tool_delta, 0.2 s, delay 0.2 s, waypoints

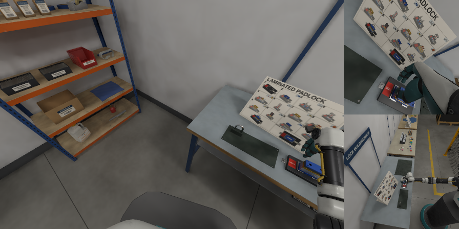R 641 576 289, -7 99 -11, 64 13 76, 22, tips 15 28 124, 23 64 125, 6 65 125, -10 41 65, -21 39 59. Base. Camera 691, 0 73 69, 100 0 0

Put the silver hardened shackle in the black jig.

R603503497504499499501t500500500i500501500m500501500r500500501l500500501 B500500500
